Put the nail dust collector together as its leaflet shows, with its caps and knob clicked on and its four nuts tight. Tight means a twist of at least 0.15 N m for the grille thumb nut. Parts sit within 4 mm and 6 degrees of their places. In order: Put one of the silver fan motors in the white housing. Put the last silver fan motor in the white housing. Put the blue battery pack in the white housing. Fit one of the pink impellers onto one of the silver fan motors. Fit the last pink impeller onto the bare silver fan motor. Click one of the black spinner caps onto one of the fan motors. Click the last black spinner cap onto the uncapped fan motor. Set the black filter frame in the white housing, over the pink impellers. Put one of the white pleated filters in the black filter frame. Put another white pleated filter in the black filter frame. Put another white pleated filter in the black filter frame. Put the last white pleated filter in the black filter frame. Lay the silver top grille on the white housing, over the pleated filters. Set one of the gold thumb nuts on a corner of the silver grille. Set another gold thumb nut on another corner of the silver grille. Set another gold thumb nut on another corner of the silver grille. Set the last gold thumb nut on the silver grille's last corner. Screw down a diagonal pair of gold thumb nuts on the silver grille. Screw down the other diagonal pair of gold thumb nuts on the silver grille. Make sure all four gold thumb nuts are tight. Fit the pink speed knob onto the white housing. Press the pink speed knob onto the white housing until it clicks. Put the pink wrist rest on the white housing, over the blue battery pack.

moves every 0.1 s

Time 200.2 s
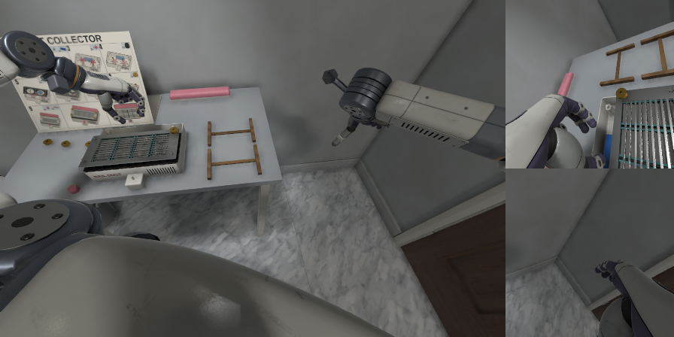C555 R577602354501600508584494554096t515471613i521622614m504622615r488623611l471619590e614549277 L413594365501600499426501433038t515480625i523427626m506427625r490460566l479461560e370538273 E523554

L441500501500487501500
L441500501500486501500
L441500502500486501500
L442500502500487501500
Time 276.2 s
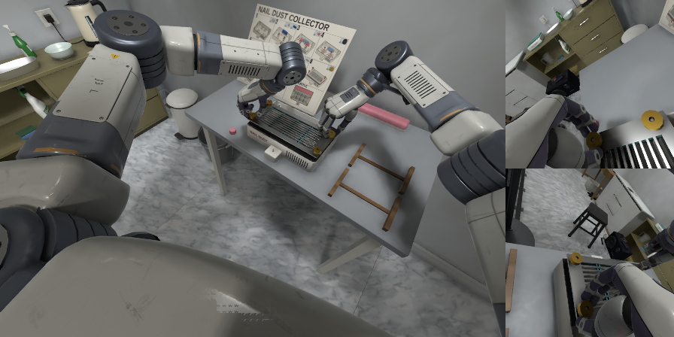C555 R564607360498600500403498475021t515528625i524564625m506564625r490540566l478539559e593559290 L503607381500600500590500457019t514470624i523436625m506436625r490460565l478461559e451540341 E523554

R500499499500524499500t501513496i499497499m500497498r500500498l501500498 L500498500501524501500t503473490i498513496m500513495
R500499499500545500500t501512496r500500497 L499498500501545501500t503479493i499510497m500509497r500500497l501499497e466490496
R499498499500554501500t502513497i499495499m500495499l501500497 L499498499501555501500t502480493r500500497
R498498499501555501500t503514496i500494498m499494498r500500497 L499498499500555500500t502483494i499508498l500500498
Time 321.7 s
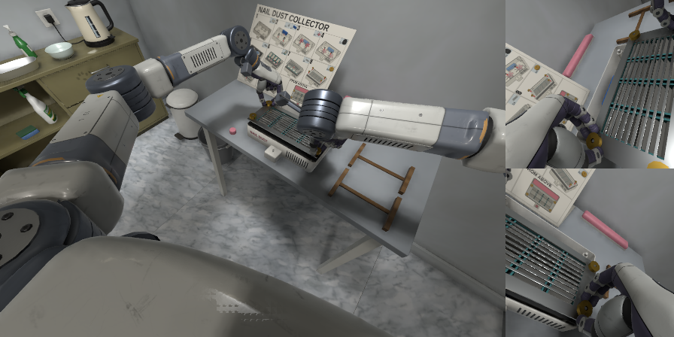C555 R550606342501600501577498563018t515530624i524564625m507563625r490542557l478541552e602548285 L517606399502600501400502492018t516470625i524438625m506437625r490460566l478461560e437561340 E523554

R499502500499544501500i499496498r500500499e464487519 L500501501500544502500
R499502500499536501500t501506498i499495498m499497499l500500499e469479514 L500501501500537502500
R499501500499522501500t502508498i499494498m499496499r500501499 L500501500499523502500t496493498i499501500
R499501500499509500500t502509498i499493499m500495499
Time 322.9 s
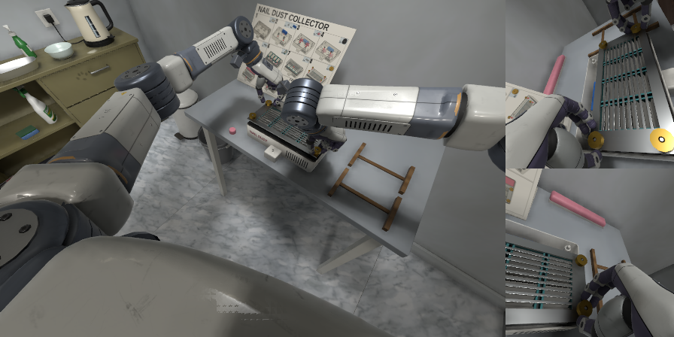C555 R550606342501600501589499546020t515529624i524566626m506563625r490543556l478541551e594540289 L517606399501600500401501513032t512475624i523428625m507429624r490460566l478461560e448560341 E523554

R501497499500452500500t500493500i500507499m500510500r500499502l500500501e535487478 L500497497499452498500t502504500i501500500
R501498499500451500500t500493500m500510500r500500504l501499504 L501498498500451498500t502503501m500500501
R500499499500454500500i500503500m500506500r500499504l500499503e534494475 L501499499500454499500
R500500500501456500500m500501500l501498505 L501500500500455499500
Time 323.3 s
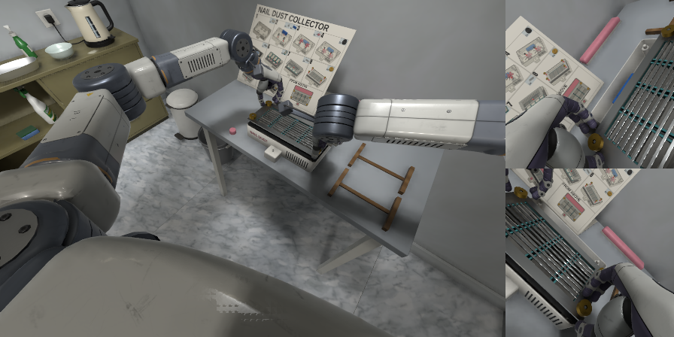C555 R550606342501600501543498590035t514522624i524572625m506573625r490542560l478540554e608537280 L517606399502600501413502451035t514478625i524428625m507428626r490460566l478461560e431559338 E523554

R501500501501457501500r500497504l500500503e530498474 L500500500500456499500t501500500e492493499
R501500501500456501500r500498504l500500503 L500500501500455500500
R501499501500457501500r500499505l500500502e523498476 L500500501500456500500
R501500501500459501500r500500502e516493481 L500500500500457500500
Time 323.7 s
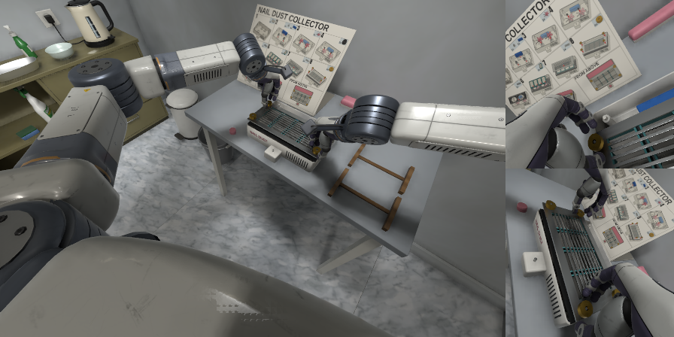C555 R550606342500600502486499599035t514522624i524572625m506572625r490540565l478540558e618536271 L517606399502600502455503411035t515478625i524428625m507428626r490460566l478461560e430557339 E523554

R501500501500460501500r500500502 L500500499499459500500
R501499502501462501500l501500501 L500500499499461501500
R501500501501465501500 L500502500499464501500
R501501501500466501500 L500502500499466501500
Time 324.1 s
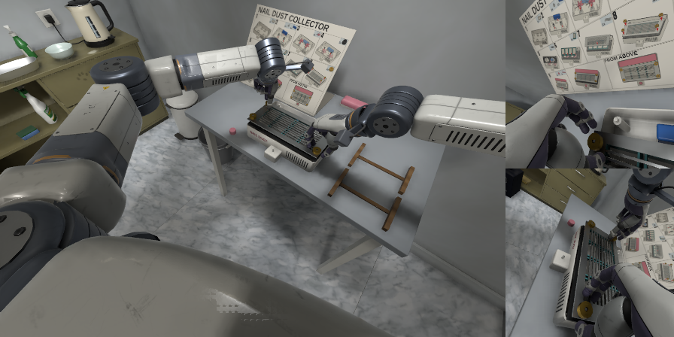C555 R550606342499600502439498579035t514522624i524572625m506572625r490540566l479539559e622535267 L517606399501600502505502400035t515478625i524428625m507428626r490460566l478461560e439557341 E523554

R499501501500466500500e504533501 L500502500499466501500e531499503
R499501501500462500500e502552505 L500502499499463501500
R500501500500457500500e493560511 L501502500499457501500
R502502499500453500500t501504500i500495500m500495500 L501502500498453500500t500495500i500504500m500506500
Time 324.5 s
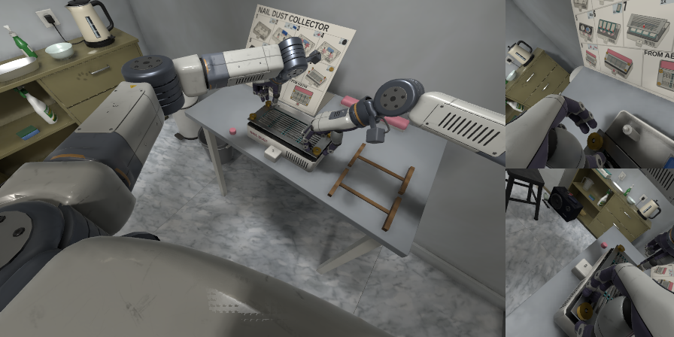C555 R550606342499600501411498545035t514522624i524572625m506572625r490540566l479540559e622552268 L517606399500600502548501412035t515478624i524428625m507428626r490460566l478461560e453557342 E523554

R501503500500447500500 L501502500499448500500
R500502501500445499500i500495500m500495500 L500501500499446500500t500495500i500504500m500506500
R499502501500451498500t500503500i500495500m500495500 L501501500499451500500t500495500i500504500m500505500
R500501500500465498500t500503500i500496500 L501502500499464500500t500496500i500504500
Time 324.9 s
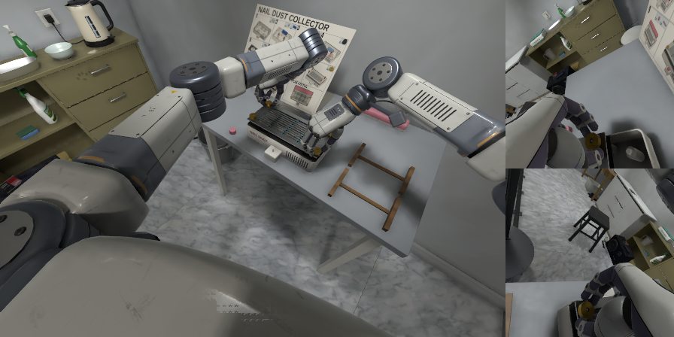C555 R550607342499600500404499471023t515526624i524565626m506565625r490540566l479540559e610560279 L518607399500600500595500470022t515471625i524434625m507436626r490460566l478461560e476558338 E523554

R500500500500492499500 L501500499500492501500t500499499i499500500m500501499
R500499500500520500500t500503500 L500500498500520501500t500494498i499502499m499504498r500500499l501500499e473499508
R500499499500541500500t500504499i499497499m500498499e533497473 L499501498500542500500t501487496i499505499m499509497r500500497l501500497
R499499499500551501500t501513497i499493498m500494498r500500497l500500498 L499500498500552500500t502480493i499509497m499512495
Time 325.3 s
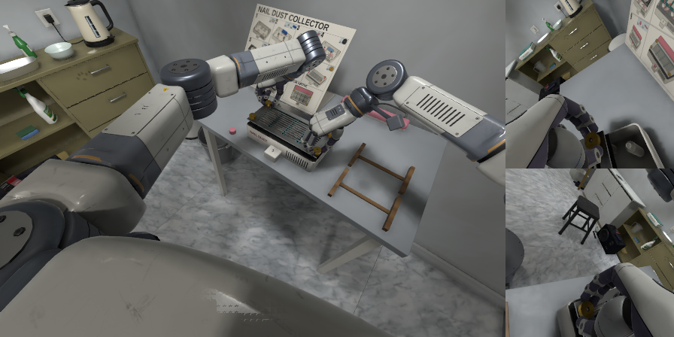C555 R550607342499600500400499499019t515529624i524562625m506563625r490540566l479540559e612560277 L518607399500600500583500444017t517468624i523437625m506437625r490460564l479460558e471557339 E523554

R499498499500552501500t502521493i498489496m500489495e532486470 L499500498500552500500t501477492i499509497m500512495r500500497l501500497
R500499500501550501500i499491497r500500497l501500497e526478474 L499500499500549500500t499479492i499509497m500512495r500500497l500500498
R500499501501545501500t502517495i499492498m499489496r500500497 L498499500500545500500t498481494i499508498l500500498
R500498501501543501500t502514496i499493498m499490496r500500497l501500498 L498499500501543500500t498483494i499507498m499511496r500500497l500500498
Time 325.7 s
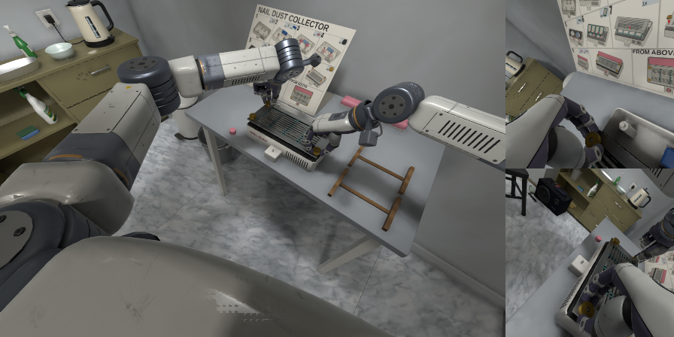C555 R550607342499600501421498561016t515531624i524560625m506563625r490540562l479540556e623553267 L518607399499600501531501405015t518467624i523437625m506437625r491460561l479460555e451557342 E523554

R500499500500540501500t501512496i499494498m499492497r500500497l500500498e505483493 L499499501501541500500t497484494i499506498m499510496l500499498e459498496
R501499500500540500500t501509498i499496499m500494498r500500497l500500498e502495498 L499499501501540499500t497488496i500505499m500508497r500499497l500499498
R501499500500542500500t500507498i499497499l500500498 L498498502501541499500t496490497i500503499m501507498l500499498
R501499500500545500500t500505499m500495498r500501497l500501498 L498498502501543499500l500499498
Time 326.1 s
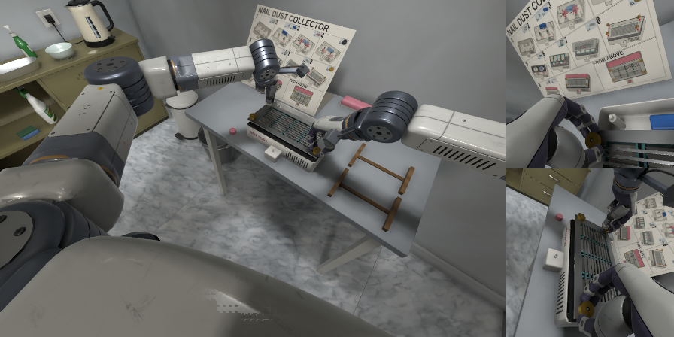C555 R550607342499600502465498594017t515531624i524561625m506564626r491540559l479540553e624550266 L518607399501600502477502403017t517469624i524438625m507437626r491459557l479459553e436557340 E523554

R501499500500545500500t500503499i499497499m500495498l500501498e486499516 L499498502501544499500t496491497i499502499m500506497r499499499l500499498e474497494
R501500500500544499500t500502499m500495498 L499499502501544499500t497492498i500501500m499505498
R501500499499543499500r499502500l500501500 L500499502501544499500t497493498i499500500r499499499
R501500498499543499500t499502500i500497499l500500501e474500527 L500499502501544499500t497490497i500502500r500499499
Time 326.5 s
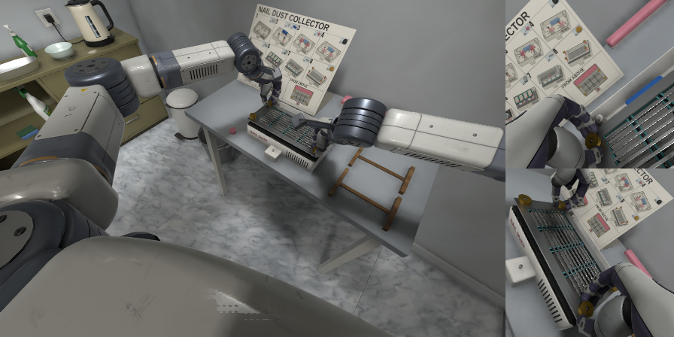C555 R550606342500600502523498597018t516530623i524562625m507564626r490542557l479541552e618550273 L518607398502600501426502433017t516469624i523437625m506437625r490458556l478458551e429557338 E523554

R501500498499543499500t499505499i499495499m499493497 L500499502501543499500m500506498r500498499
R501500499499542499500t500508498i499494498m499492496l500500499 L500499502500542499500
R501501499499544500500t500507498m499492497r500501499e465505526 L500499502500544499500t497491497i500501499m500505498
R501501499499548500500t499506499i499495499m500493498r500501498e463497526 L501500502500548500500t497492498
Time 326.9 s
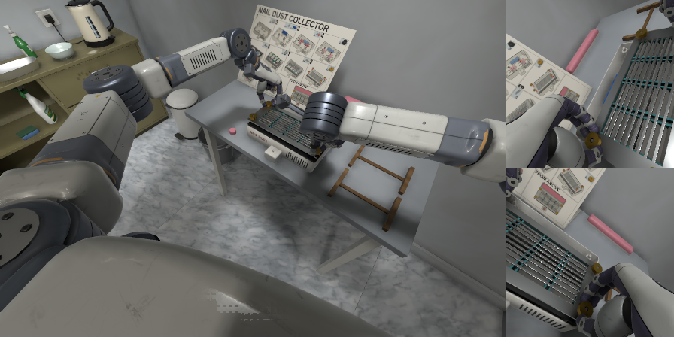C555 R550606343500600502573498568017t516530624i524561625m506563625r490543557l478541552e606551283 L517607398502600500401502484017t516469624i524438625m506437626r490457556l478458551e434560339 E523554

R500501499499548500500m500494498l500501499 L500500502501548501500t496493498m500504498
R499502499498543500500 L500501503501544501500t496491498m500505498
R499503498498535501500t499505499i499497499m500496498 L501501502501536501500t497488497i499503500m500506498
R499502498498522501500t499503499i499498499m500497499r500499501l501499501 L501501502500522501500t497487496i499504499m500508497
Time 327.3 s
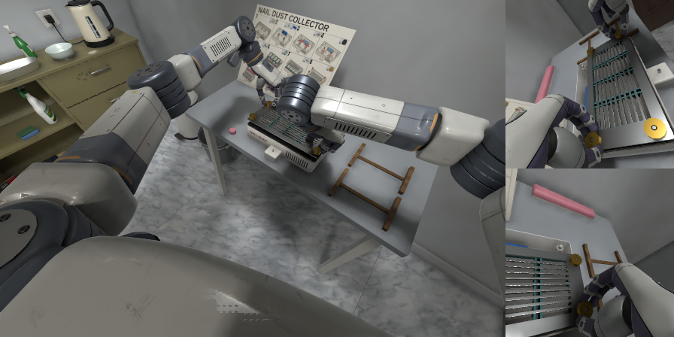C555 R550607343500600501598499521018t515530624i524561626m506563625r490543556l478542551e593554290 L517607399500600500407500538017t516469624i524437625m506437625r490457556l478458551e455560341 E523554

Rt499501499i499499499r500499502l501499502e488458504 Le524496499
Rt499500499m500497499r500499503l501499503 L501501501500502500500t496490497m500506498
Rr500499503l500499503 Lt495491497i499503499
Rt499506499i499496499m500495498 Li500502499m500505498
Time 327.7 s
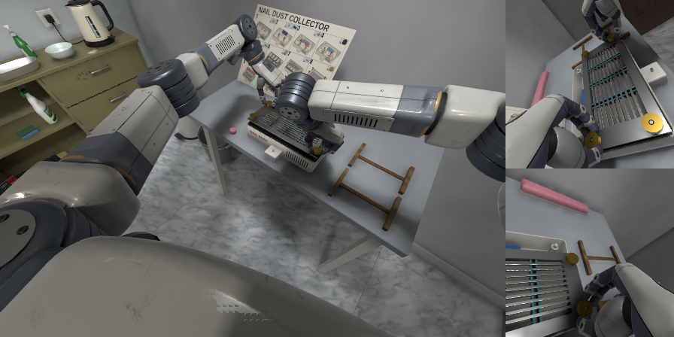C555 R550607342501600501599499517019t515529624i524563625m506563625r490541560l478540554e591543291 L517607399500600500409500542017t516469624i523437624m507437625r490457556l478458551e460559341 E523554

Rt500510498i499493498m500493497r500500499l501500500 Lt497492497
R499500499500492500500t500504499i500497499m500497499r500500499l500500499 L501500502500492500500t498496499i500501500m500502500
R499499499500479499500t500499500i500501500m500501500 L501499501500480499500t500499500i500499500m500499500
R500498499500467499500t500497500i500503500m500503500 L501498501500467498500t500502500i500497500m500497500
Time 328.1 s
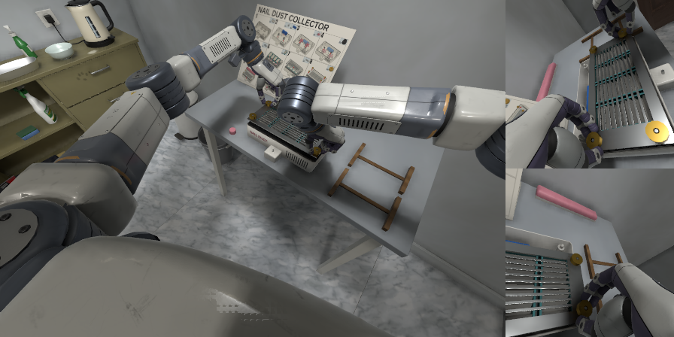C555 R550607342501600501594498534020t515528624i524564625m507563625r490541559l478540554e592542290 L517607399500600500403500526020t516471624i524437624m507435626r490457556l478458551e454560341 E523554

R500498500500458500500t500495500i500505500m500505500e529487483 L501498500500458497500t500503500i500495500m500496500e439506494
R501498499500452500500t500494500i500508500m500509500r500500502l501500502 L501497499500452498500t500507500i500492501m500493500r500502502l500501502
R501498499500451500500t500496500i500506500m500507500r500498503l500500503 L501498498500451498500t500507500i500495501m499494500r500501503l500501503
R500499499500454500500m500504500r500498503l500500503e534495475 L501498499500454498500t500504500m499497500r500502506l501503504
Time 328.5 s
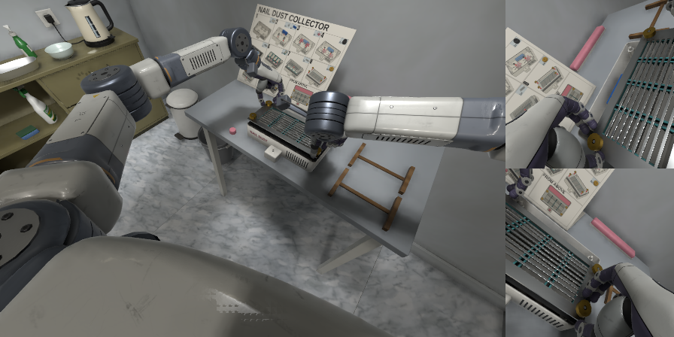C555 R550606342501600501563498578033t515523624i524571625m507571625r490541561l478540555e605538283 L518606399502600500404502471032t516477624i524429625m507429625r490458558l478459553e433560339 E523554

R500500500500456500500r500499503l500500503 L500499501500456499500r500501504l501501505
R500500501500456500500 L499500501500456500500
R501499501500456501500r500500502e529500473 L500500501500455500500i500499500r500500502l500500503
R501499501501456501500r500500502l501500501e524497475 L500499500500455500500r500500502
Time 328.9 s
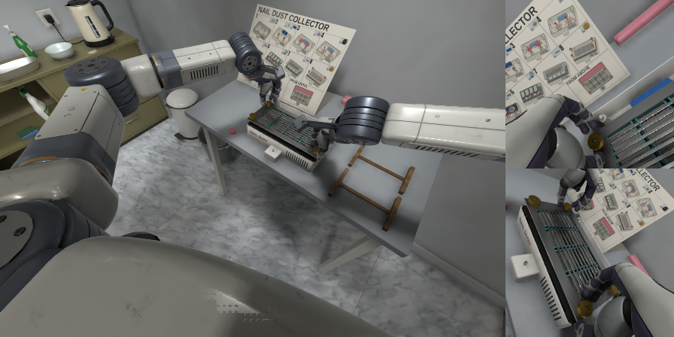C555 R550606342501600501508499600034t515522624i524572625m507572625r490540564l478540558e616537273 L517606399501600502437502422034t515478624i524429625m506429625r490459562l479461557e429556338 E523554

R501499501501458501500e517492480 L501499500500457500500r500500502l500500502
R500500501500460501500l500499501 L500500500499460500500r500500502e524502506
R501500501500462501500r500501501l500499501 L500501500499462500500r500500502
R501501501500464501500 L500502500499463501500
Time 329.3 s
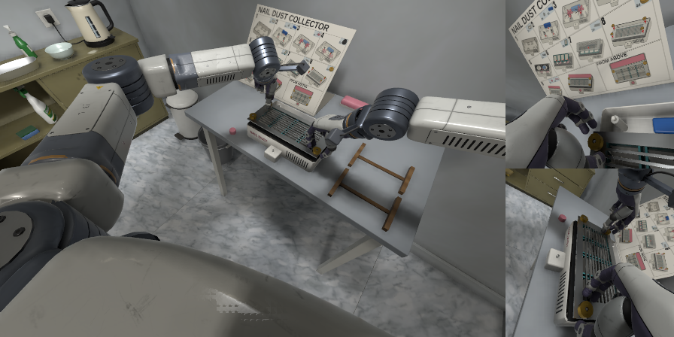C555 R550606342500600502449498586034t515522624i524572625m507572625r490540566l479539559e621535267 L517606399501600502493502400035t515478624i524428625m506429625r490459565l478461559e436556340 E523554

R501500501500465501500 L501502499499464501500r500501501
R499500501500465501500e504536502 L501502499499465501500
R499501500500461500500e501553506 L500503499498461501500
R500502500500456500500e492560510 L500503500499457501500e546500502
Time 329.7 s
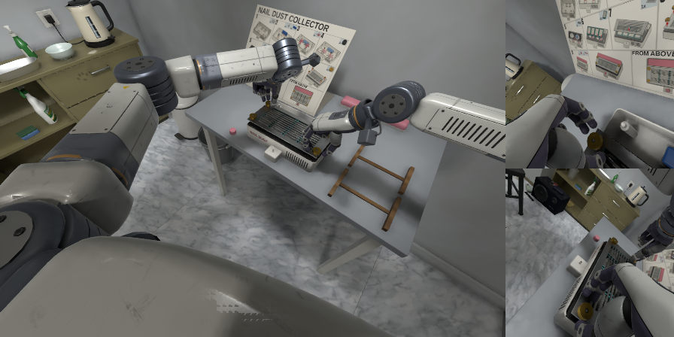C555 R550606342499600501414499551034t515522624i524572625m507572625r490540566l479539560e623547267 L517606399500600501543501410035t515478624i524428625m506429625r490460566l478461559e449557342 E523554

R501502500500452500500t500504500i500495500m500495500 L501503500499453500500t500495500i500505500m500505500
R501502500500447500500 L501500501499447500500
R500502500500445499500i500495500m500495500 L500501500499445500500i500505500m500505500
R500502501500451499500t500503500i500495500m500495500 L501501500499451500500t499496500i500505500m500505500
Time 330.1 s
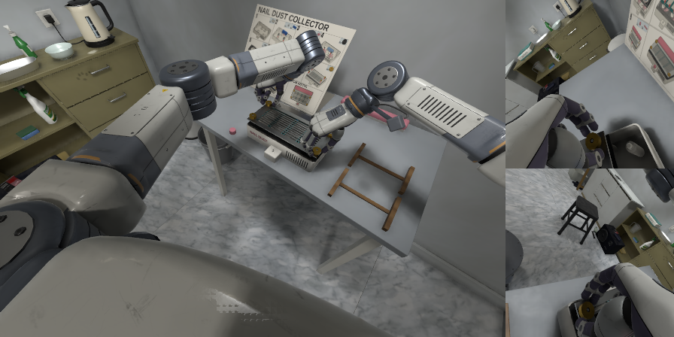C555 R550607342498600500400498492026t515526624i524567625m507567625r490540566l479539560e613560277 L518607399500600501587500450025t516473624i524433625m506434625r490460566l478461559e471558340 E523554

R500501501500466498500 L501502500499466500500t499496500i500504500
R500500500500495499500t500503500 L500501499500496500500t500499500i500501500m500501500
R500500500500523499500t500499500e519498486 L500500498500524501500t501489496i499505498m500507497r500499498l501500499e468499509
R500499500500543500500t501510497i499494498m499495498r500500498l500500499 L499501498500544501500t502485495i499507498m500509496r500500497l501500497
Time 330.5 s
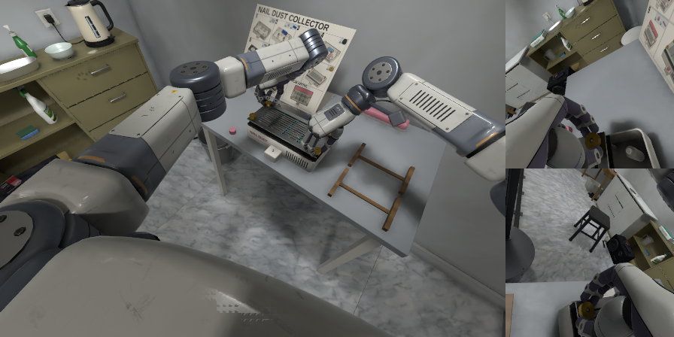C555 R550607342499600499403499477021t515527624i524563625m507564625r490540566l479539560e609560279 L518607399500600501593500463018t515470624i524437625m506436625r490460565l479461559e476558338 E523554

R499499500500551501500t502521494i498490497m499490496r500500497l501500497 L499501498500552500500i499506498r500500497
R500499500501553502500t502524492i498489496m499488495e533486469 L499500498500553500500t500485495i499507498m499509496r500500497l501500497
R500498500501550501500t502520493r500500497l501501497 L499500499500549500500t499484495r500500497
R500498500501547500500t501518494i499491497m500488495r500500497l501500497e518469482 L499499500500546500500t498483495i499508498m499510497r500500497l500500498e452495500
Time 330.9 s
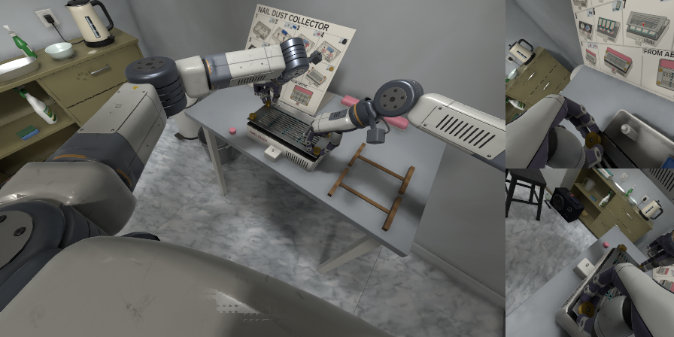C555 R550607342499600500414499551015t516531623i524560625m506563625r490540562l479540556e621555268 L518607399499600501542501409016t517468623i524438625m506437625r490460561l479460555e454557342 E523554

R500499501501543500500t501515496i499492498m500489496r500500497l500500498 L498499500500543500500t498484495r500500497l500500498
R500499500501540500500t500513496i499493498m500491497r500500497l500500498e506489494 L498499500501540500500
R501499500500541500500t500509498i499495499m499493498r500500497l500500498 L499499501501541499500t497488496i499505498m501507497r500499497l500499498
R501499500500544501500t500506499i499497499m499494498l500501498 L499499502501544499500t497491497i499504498m501506497l500499498
